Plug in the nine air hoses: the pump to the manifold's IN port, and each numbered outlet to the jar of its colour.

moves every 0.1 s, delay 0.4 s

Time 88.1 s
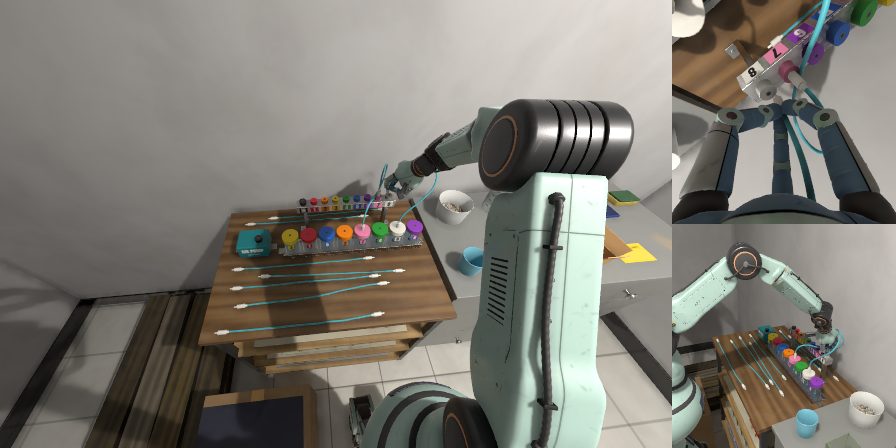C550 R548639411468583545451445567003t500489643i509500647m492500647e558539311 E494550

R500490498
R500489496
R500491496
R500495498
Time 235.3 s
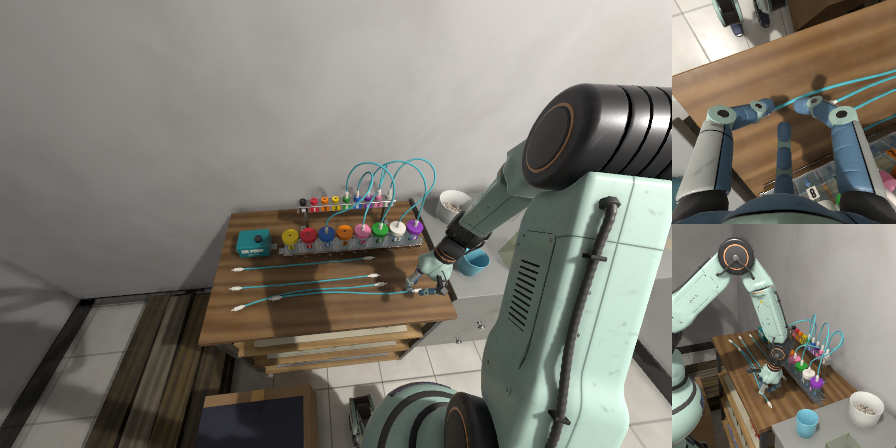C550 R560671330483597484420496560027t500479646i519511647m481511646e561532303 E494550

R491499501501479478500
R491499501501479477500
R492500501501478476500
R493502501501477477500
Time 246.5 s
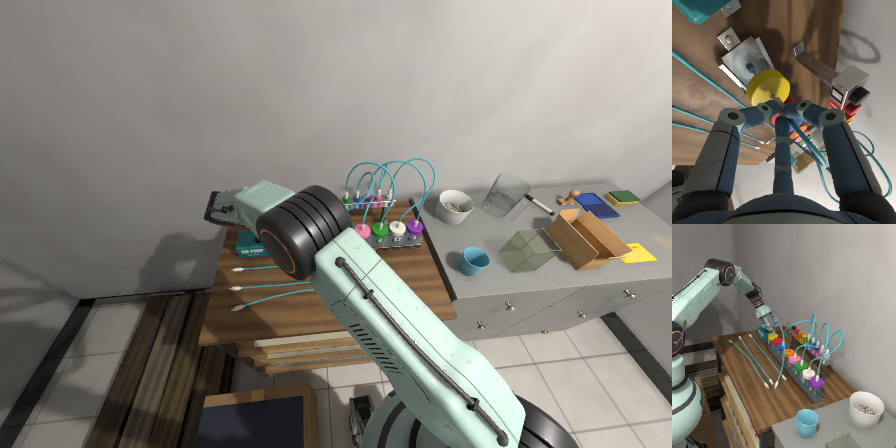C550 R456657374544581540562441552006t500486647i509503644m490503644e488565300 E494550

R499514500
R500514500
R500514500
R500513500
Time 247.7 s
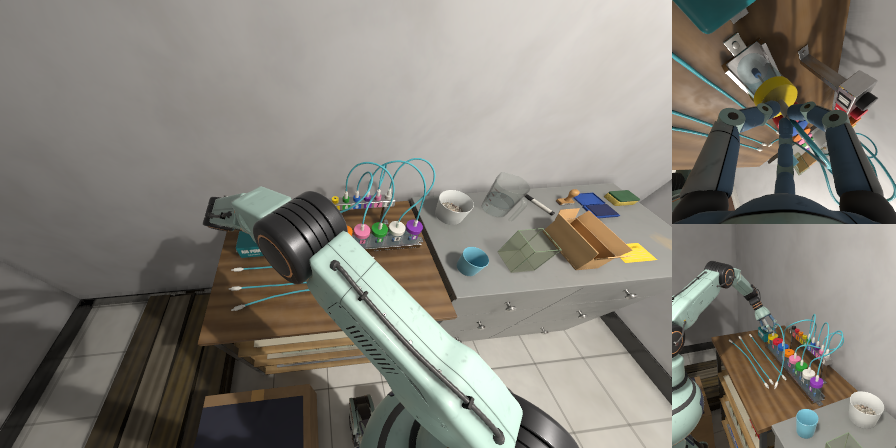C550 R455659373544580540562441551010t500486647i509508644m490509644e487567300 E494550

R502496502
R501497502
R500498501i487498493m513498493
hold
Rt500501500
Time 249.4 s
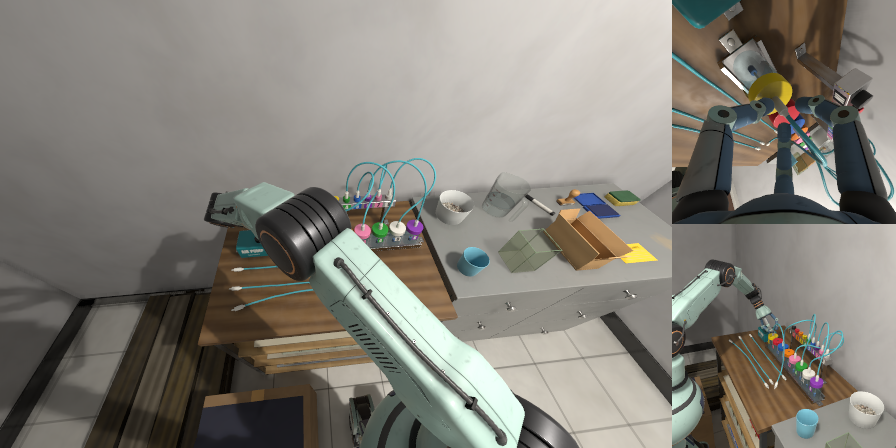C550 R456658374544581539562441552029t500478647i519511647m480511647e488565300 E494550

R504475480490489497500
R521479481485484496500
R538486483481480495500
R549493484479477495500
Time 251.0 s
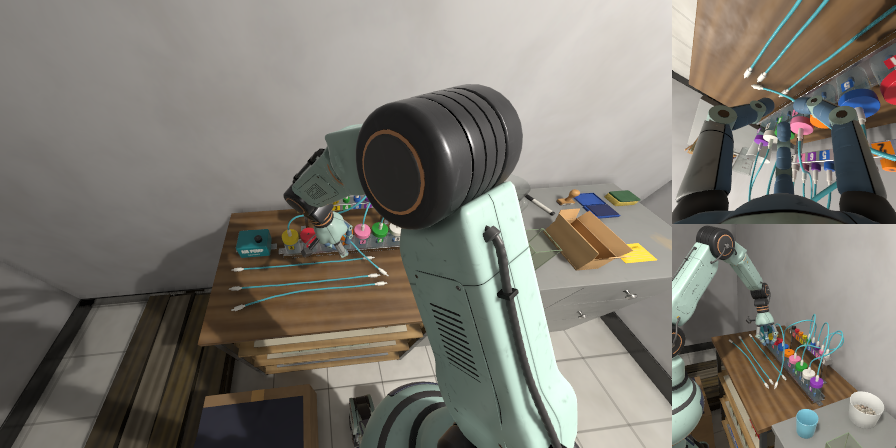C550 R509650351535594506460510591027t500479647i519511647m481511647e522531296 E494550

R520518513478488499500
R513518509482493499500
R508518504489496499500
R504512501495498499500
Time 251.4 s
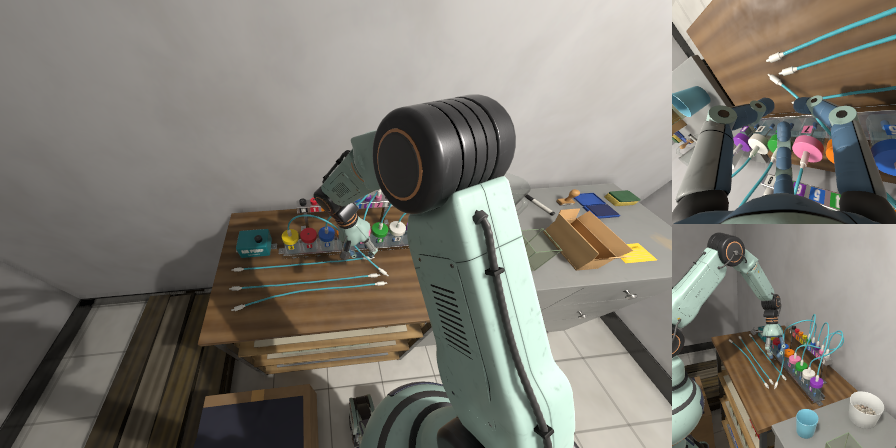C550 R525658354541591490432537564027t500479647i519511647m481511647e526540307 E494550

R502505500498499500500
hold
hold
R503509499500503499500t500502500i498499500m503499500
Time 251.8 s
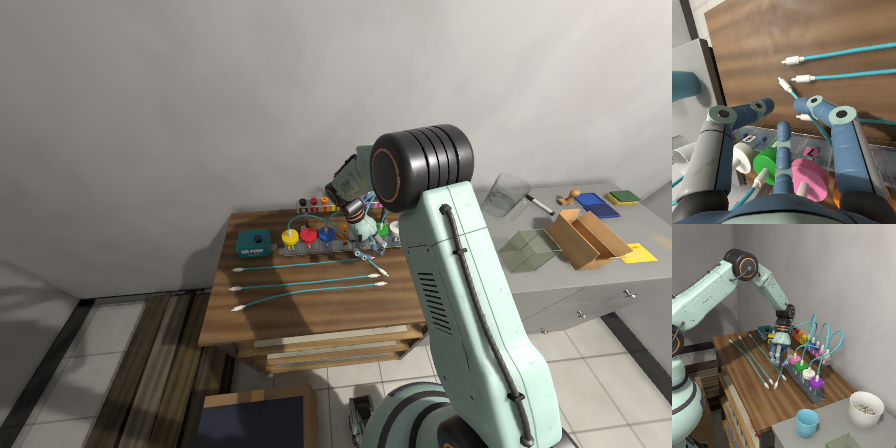C550 R531666357544586473428551546027t500479647i519511647m481511647e526551315 E494550

R507519498499505498500t500505498i494497497m507496497
R509527498498505497500t500518491i477487486m523487486
R509529497499505497500t500506497i492495496m509495496
R506527498t500514493i483490489m517490489
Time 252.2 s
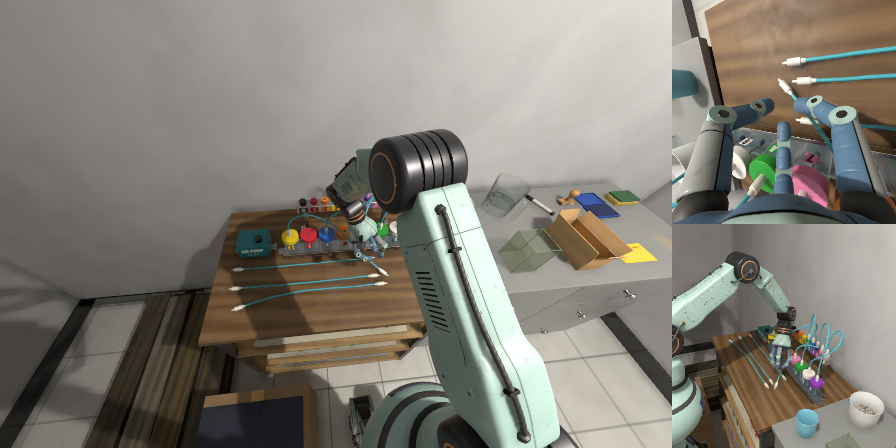C550 R531667357544586473427551546027t500479647i519511647m481511647e526552317 E494550

R504521499500501500500t500493504i506504505m494504505
R502514499t500503500i494498498m505498498
R501508500t500492504i508506505m491506505
R503504498500500500500t500494503i508505504
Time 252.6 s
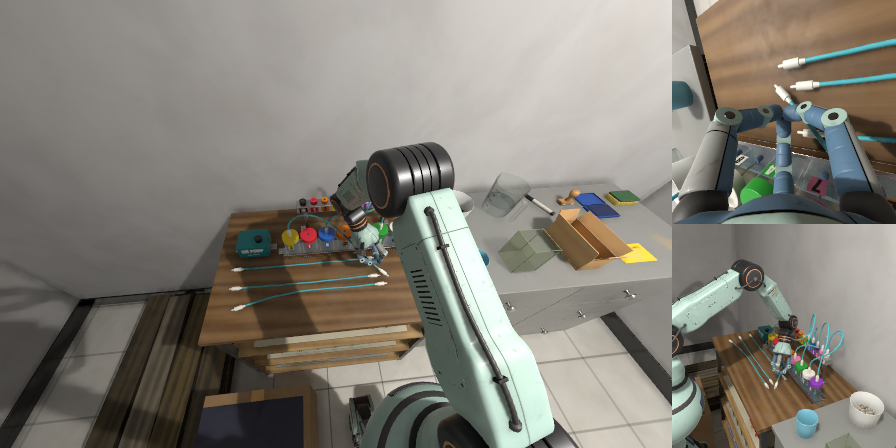C550 R535679355545583468433555550001t500489642i507503641m494503641e526562322 E494550

R506502495
R507501494
R507500495
R504500497
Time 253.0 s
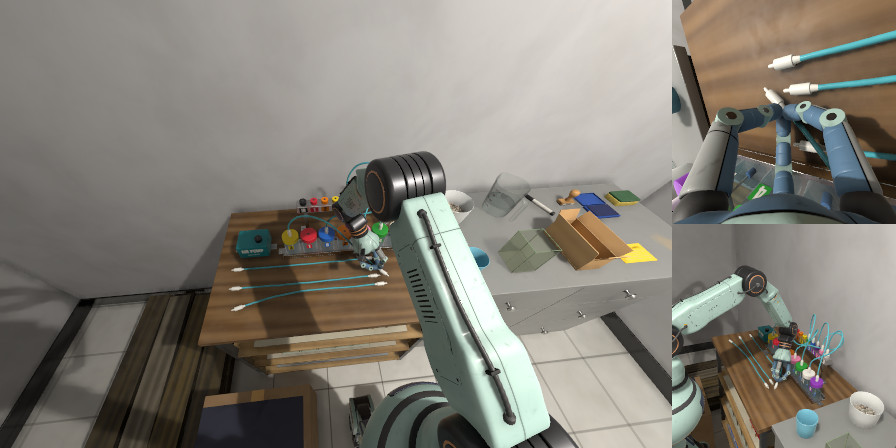C550 R536684355544583467434555551007t500487645i509505644m491505644e526564323 E494550

R501500499
hold
hold
Rt500504500i481490491m518490491
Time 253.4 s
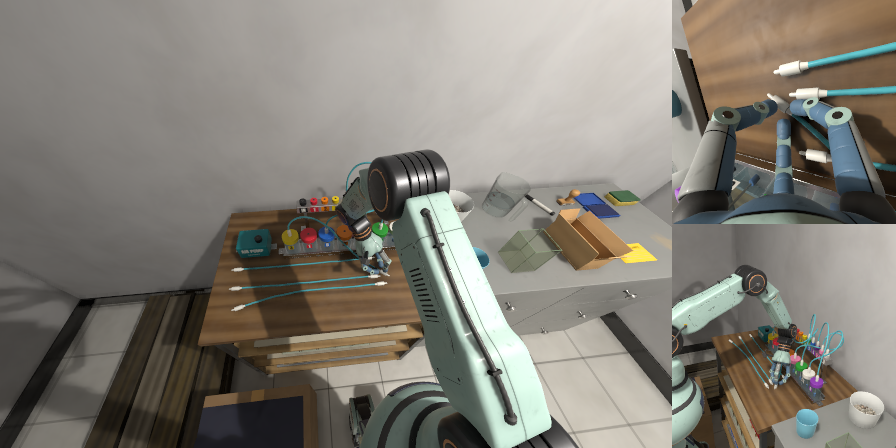C550 R539685353544583467434555551019t500482646i515508646m485508646e527563323 E494550

Ri478488486m522488486
hold
Ri485493488m515494488
Ri487496491m513497491
Ri487497492
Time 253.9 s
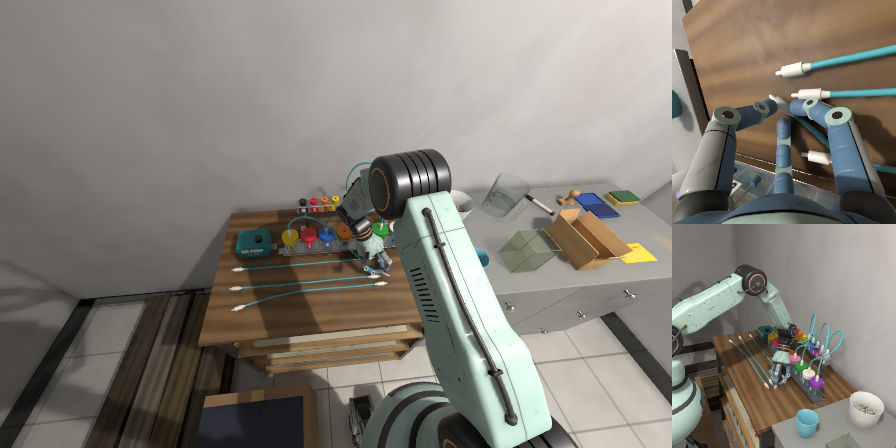C550 R539684353544583467434555551002t500485647i506501642m494501642e527563323 E494550

Ri487498492m512498492
hold
hold
R500497499t500493500i514511507m486511507
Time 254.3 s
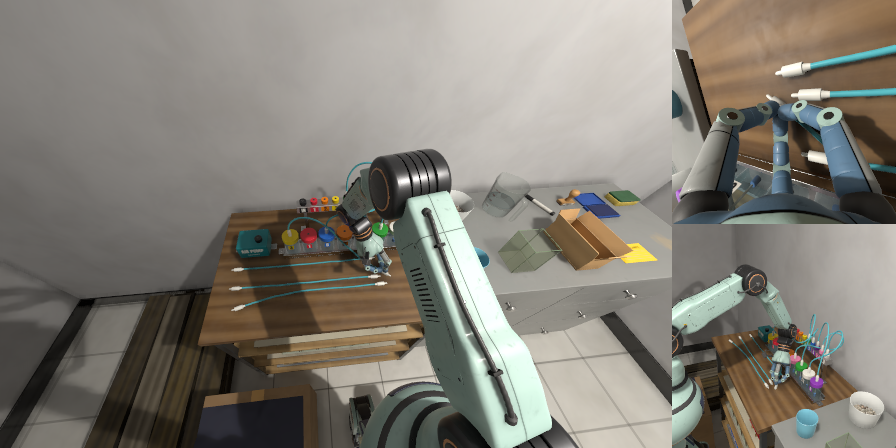C550 R539684353544583467434555551002t500486647i506498640m495498640e527563323 E494550

R500493498m485511507
R500488497i513511506m487511506
R500485496
R501485495i502503501m498503501
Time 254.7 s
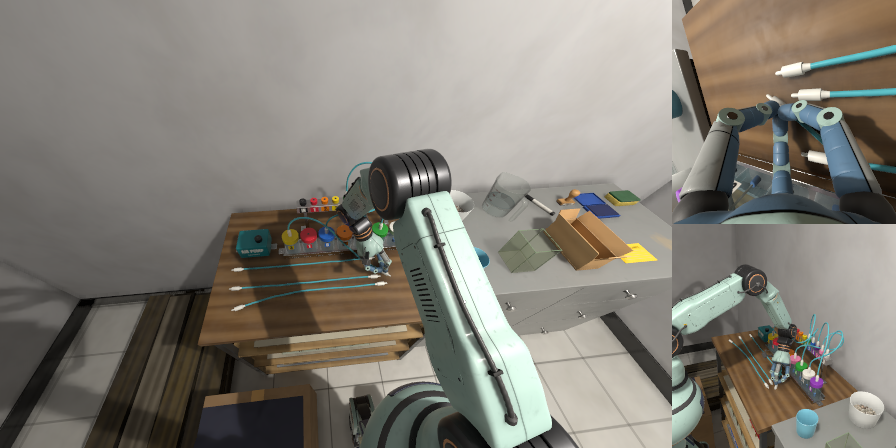C550 R539684353544583467434555551002t500485647i506498640m495498640e527562323 E494550

R501485495i500501500m500501500
R500487496
R500491498
R500496499
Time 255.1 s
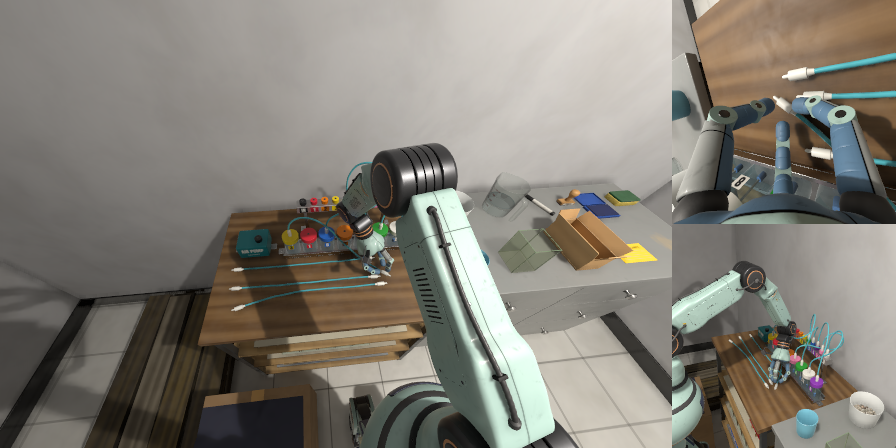C550 R539679351544584467434555551027t500479647i519510646m481510646e528557320 E494550

hold
R500500500
hold
Rt500488500i511506500m490507500
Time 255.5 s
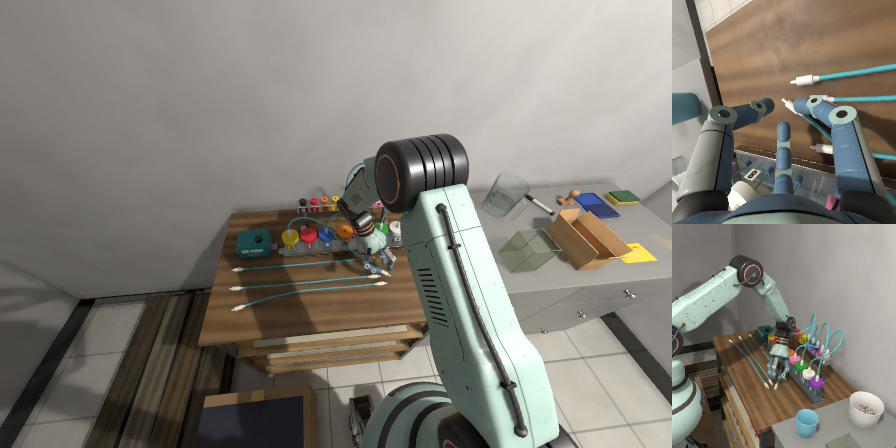C550 R539674350544584468434555551027t500479647i519510646m481510646e528554318 E494550

Rt500476500i520512502m480512502
Ri527516504m473516504
Ri527516501m472516501
Ri526515498m474515498
Ri521512497m479512497
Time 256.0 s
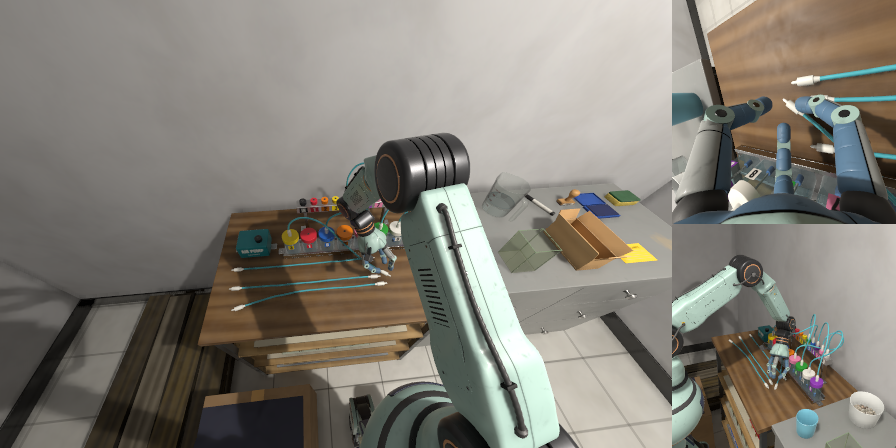C550 R539674350544583467434555551048t500467647i527516647m473516647e528554318 E494550

hold
hold
hold
hold
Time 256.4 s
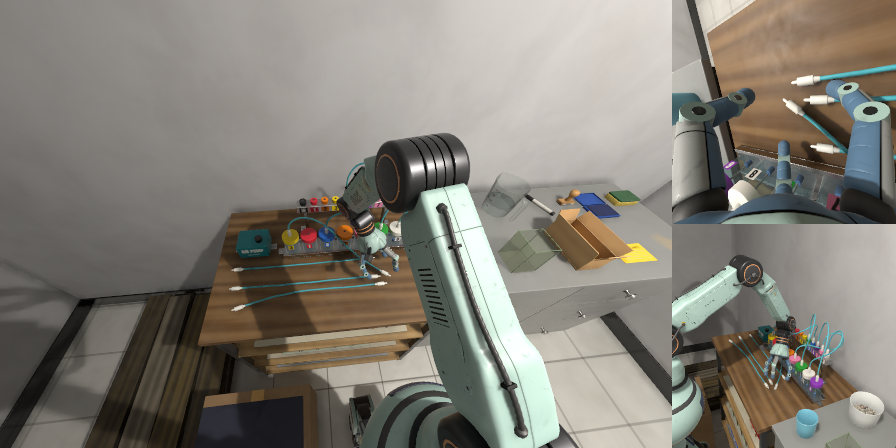C550 R539674350544583467434555551106t500455647i560534648m440535648e528554318 E494550

R501500500504500505500
R501499499509500511500
R502498498513500517500
R502499498515500522500
R502497498516500523500
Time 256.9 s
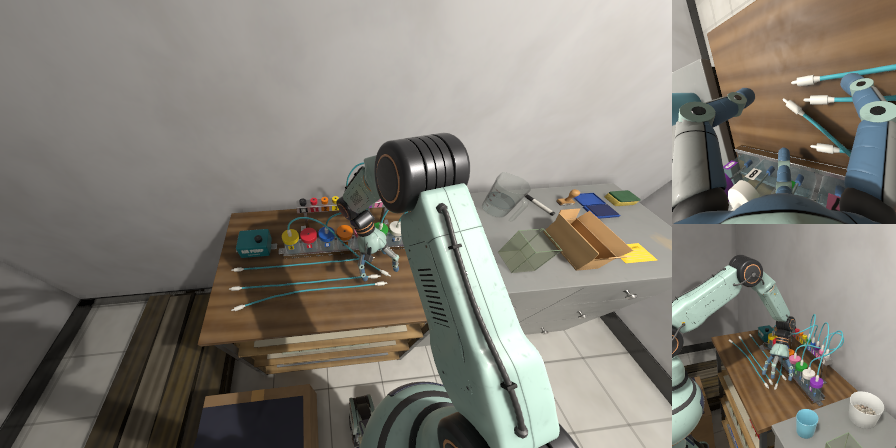C550 R539674350544584468433554551115t500455647i566538647m434538647e529552317 E494550

R502495499515500520500
R502490500511500513500
R501485500506500508500
R500482499
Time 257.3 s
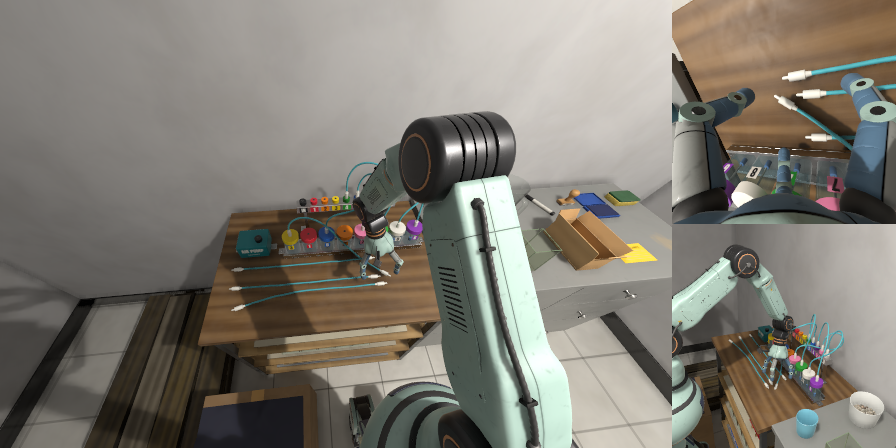C550 R539674350518597486422523559115t500455647i566538647m434538647e539539310 E494550

R500482500
R500485500500500500500
R500489500
R500494500
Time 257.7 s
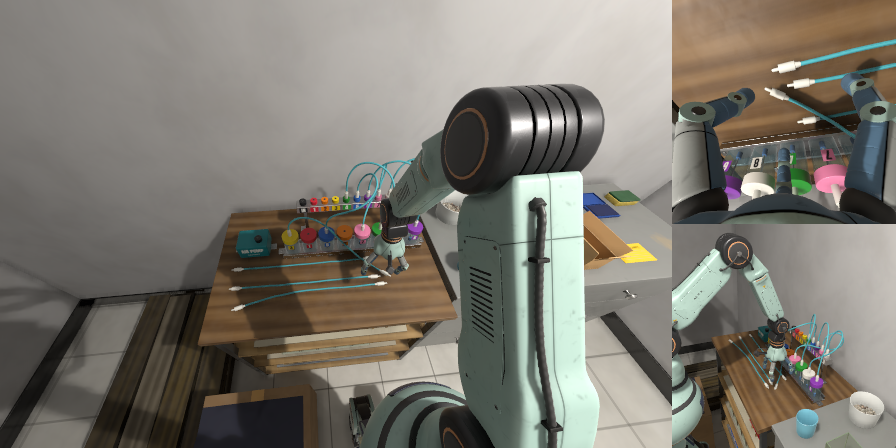C550 R539669350501600500420500560115t500455647i566538647m434538647e544532303 E494550

hold
hold
Rt500511500i492496500m508495500
Rt500524500i480489503m520488503
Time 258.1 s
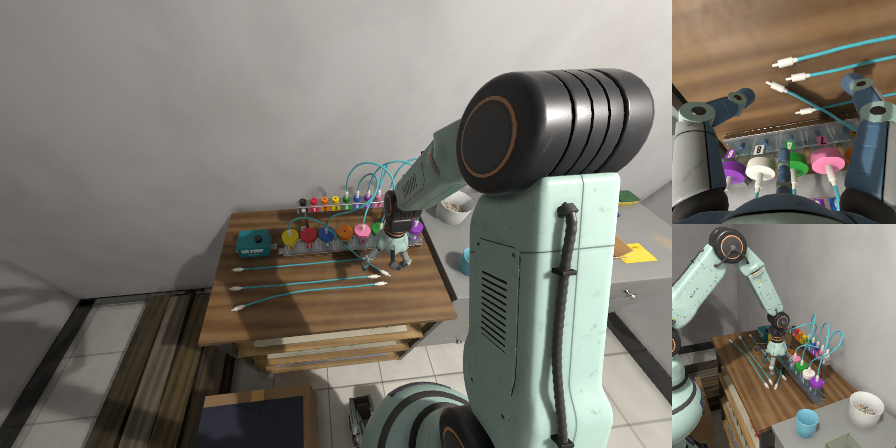C550 R539663350500600500420500560115t500455647i566538647m434538647e545529300 E494550

Ri472484503m528484503
Ri472484500m527484500
Ri474485498m525486498
Ri479488497m521488497
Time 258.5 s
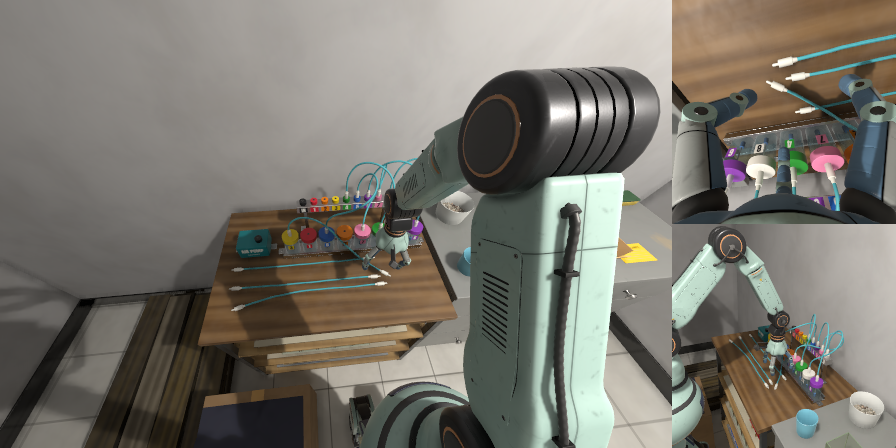C550 R539663350500600500420500560095t500466647i557533648m443533648e545529300 E494550

hold
hold
Ri497498499
hold
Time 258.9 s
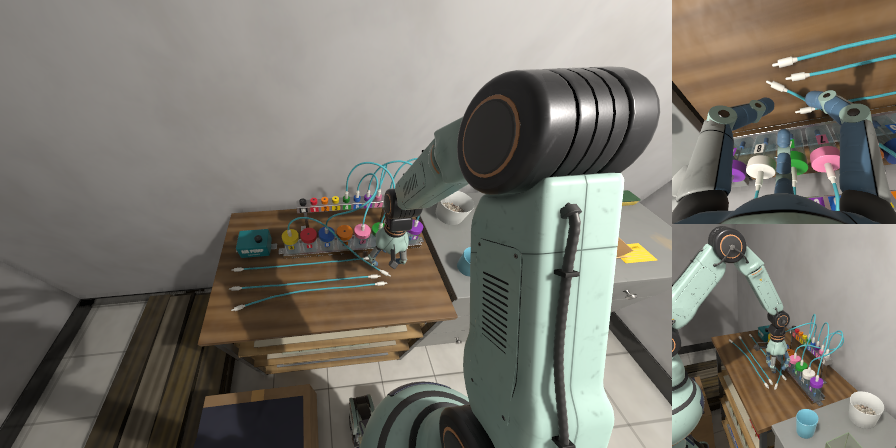C550 R539663350500600500420500560034t500479647i523513648m477513648e545529300 E494550

hold
R498504501497499495500t500505498i495497498m506497498
R497510503493497489500t500517492i480488488m521488488
R496516506488496483500t500507497i491495496m509495496
R495519508486495478500t500516492i480489487m520489487
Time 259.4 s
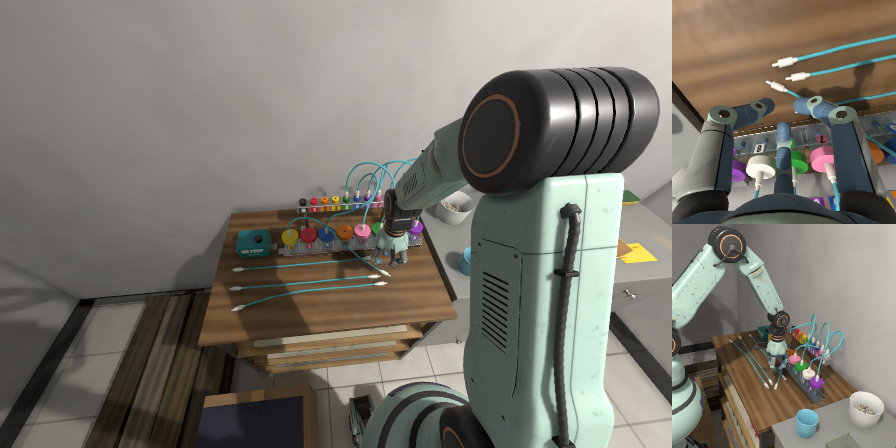C550 R539663350500600500420500560027t500479647i518511647m481511647e545529300 E494550

R495522508486494477500t500498502i501501502m500500502
R495524507487494479500t500492505i509506506m491506506
R496526505490495484500
R497527504493497488500
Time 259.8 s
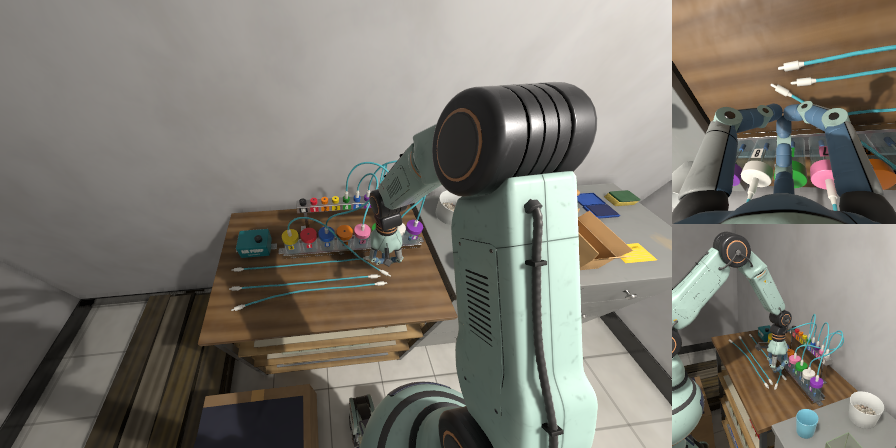C550 R538669351524596485420529553000t500491642i506503640m494503641e536540309 E494550

R498523503496498493500
R498519502498499496500t500499500
R499513501
R500508500
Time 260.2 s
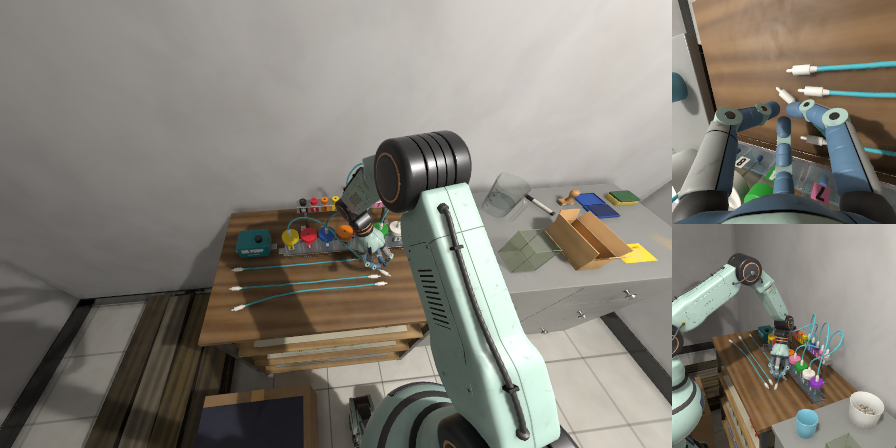C550 R537678353547584474427554542016t500484646i513508646m487508646e525559320 E494550

R503504498
R506503496m499502501
R508503495
R508503495499500500500i502504502
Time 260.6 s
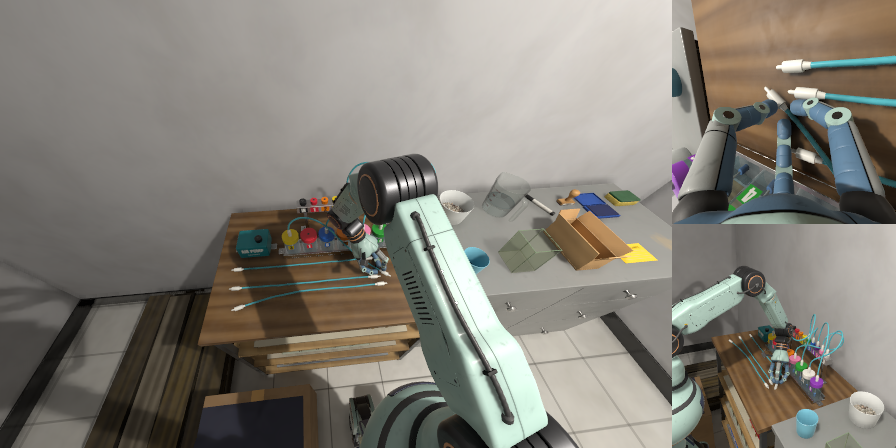C550 R537685354553580472430560539018t500483646i515508646m486508646e523566323 E494550

Rm497504502
R503502498i504505503m496505502
Rm496505503
Ri505505503m495505503
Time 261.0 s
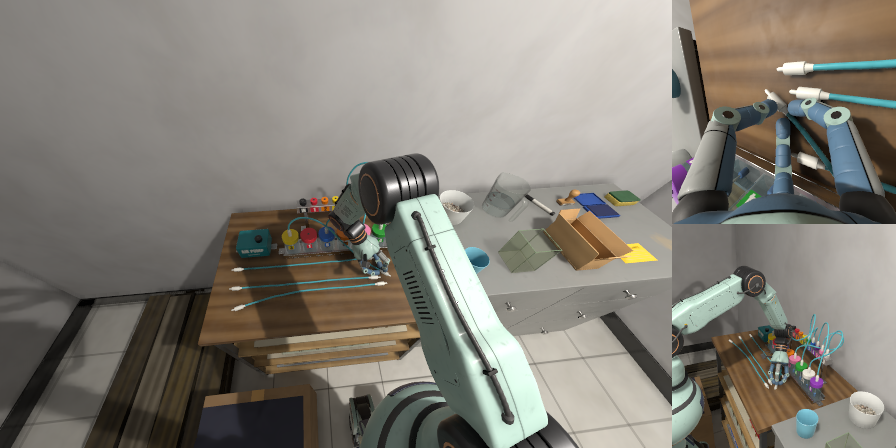C550 R539686353553580472430560539015t500483646i513506645m487506645e524565323 E494550

R501503499i505505503m495505503
Rt500504500i491495499m509495499
Ri479488485m519489488
Ri480489486m518491489
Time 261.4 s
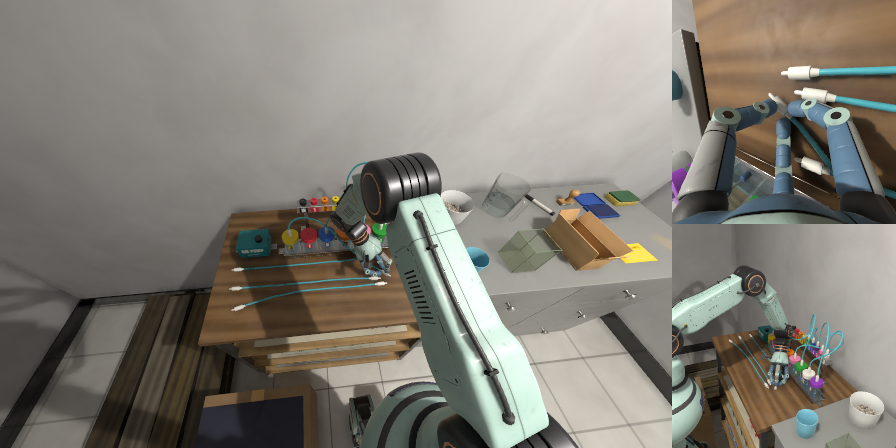C550 R539686353553580472430560539016t500483646i513507645m487507645e524565323 E494550

Rt500503500i484494489m514496491
Rt500506499i485497492m513499494
Rt500509498
Rt500512496
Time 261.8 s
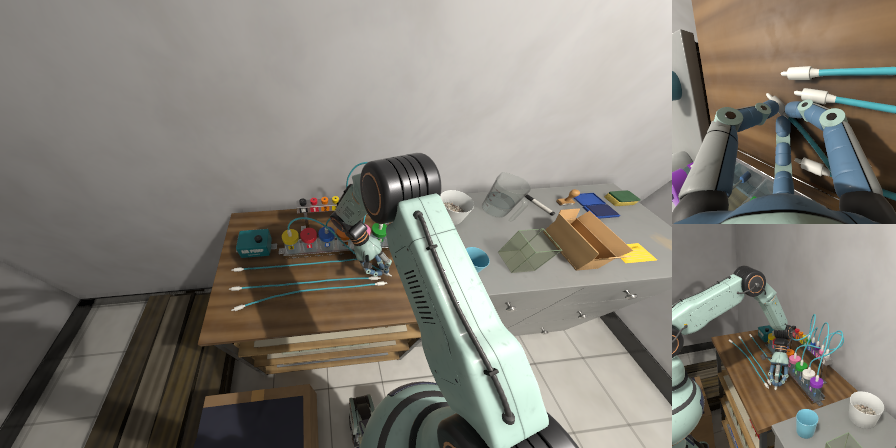C550 R539686352553580471430560539007t500483647i509501643m491501643e524565323 E494550

hold
hold
hold
R499494501501500501500
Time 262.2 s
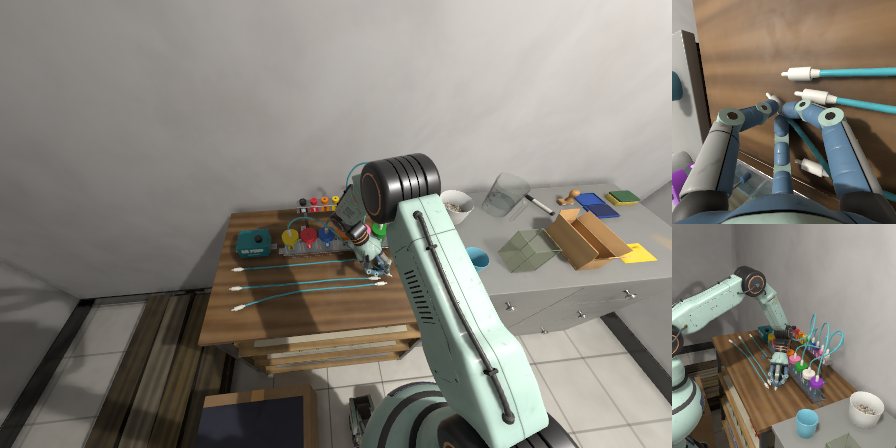C550 R539686352553580471430560538007t500485648i509503644m491503644e524565323 E494550

R497483501502500502500
R493470499505500502500t500498499
R489460497509499503500t500493500
R483454494517499504500t500490500
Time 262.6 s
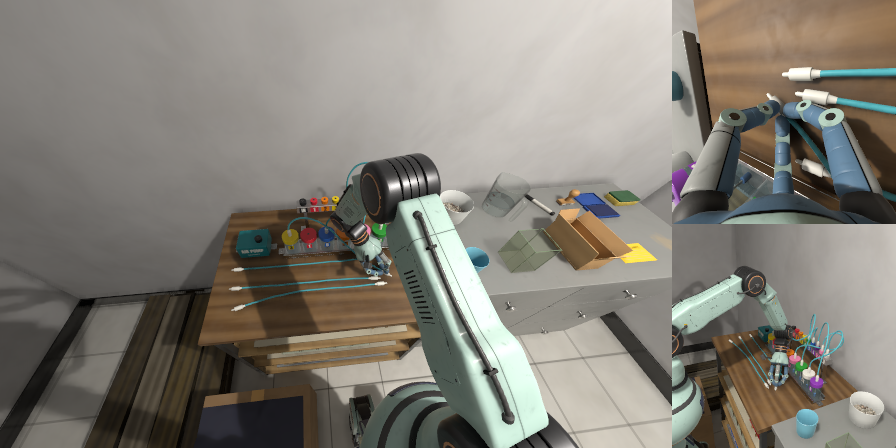C550 R539685352553580471430560539005t500488647i509503644m491503644e524564322 E494550

R477455491523499506500t500492500
R470457491527500509500t500500501i486497492m513499494
R465459494528502510500t500505501
R463460500526507512500
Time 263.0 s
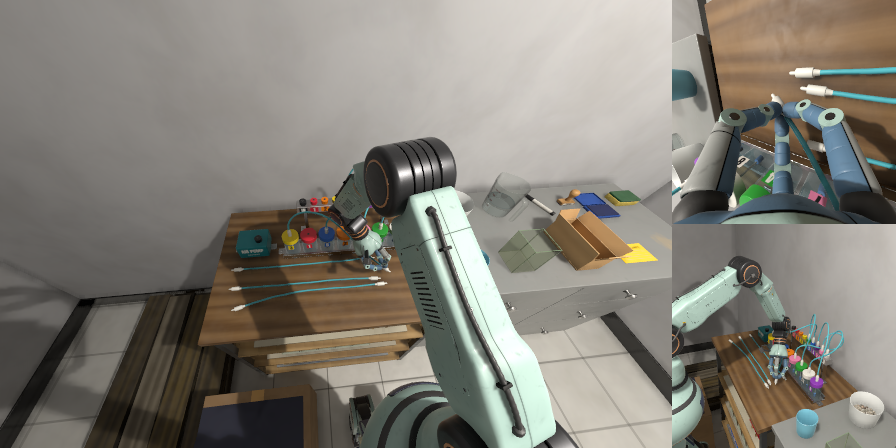C550 R536671352550584481428553544006t500485646i509502644m491502644e525546312 E494550

R462462507522512514500
R463461515519517515500
R465461521516521515500
R467461526514523516500
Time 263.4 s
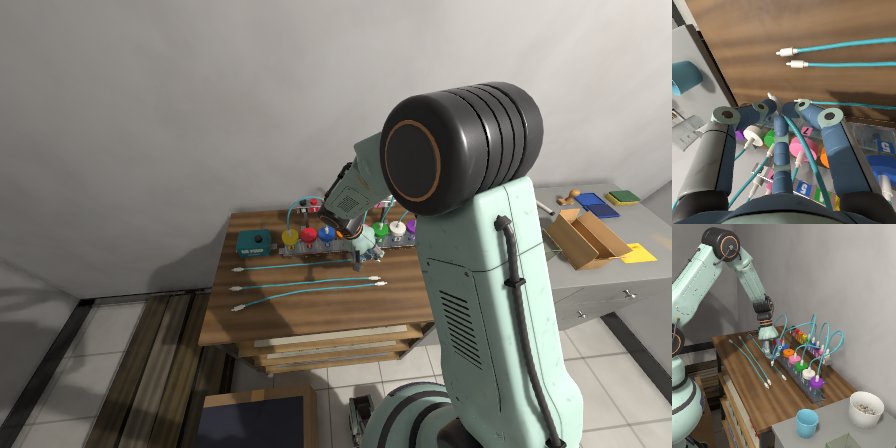C550 R521653350538591517424521561007t500484647i509502644m491501644e526526291 E494550

R469463529513523516500
R471464533515522516500
R473466535516521516500
R477471538516519516500
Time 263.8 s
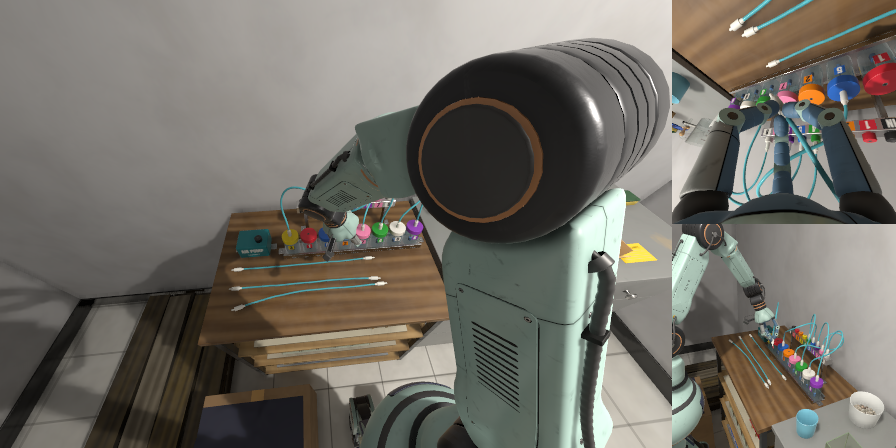C550 R505635358525591534443485581006t500485647i509502644m491502644e528521283 E494550

R481478540515517516500
R488494540513515515500
R495510538511512513500
R503523531508508509500
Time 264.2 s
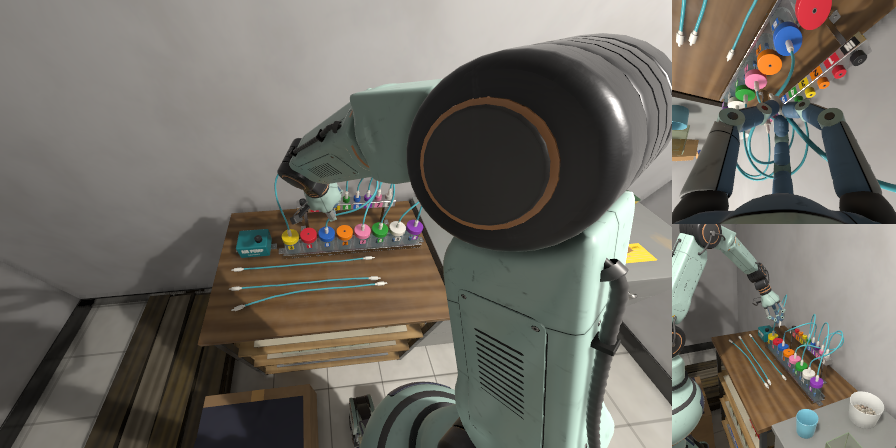C550 R492619373516587547479456588006t500485647i509502644m491502644e526521283 E494550

R510530524505504505500
R514530519502502502500
R514527517
R513522515
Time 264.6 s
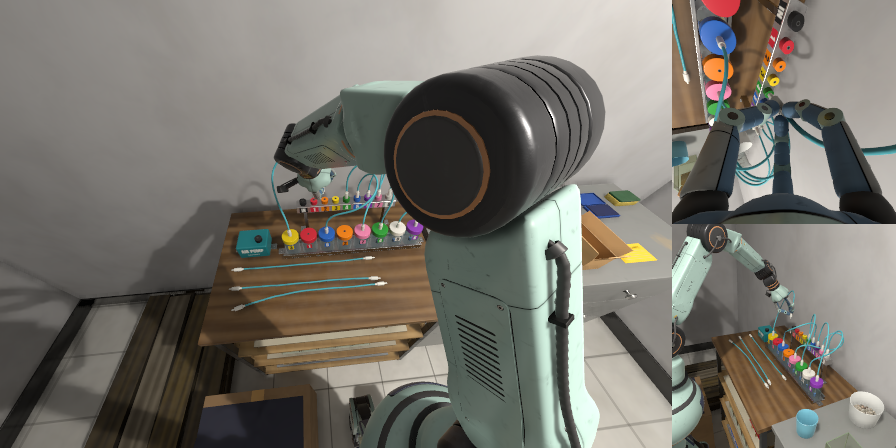C550 R488620391510580560511440579006t500485647i509502644m491502644e524527291 E494550

R511518512
R509514509
R506509506
R503505503
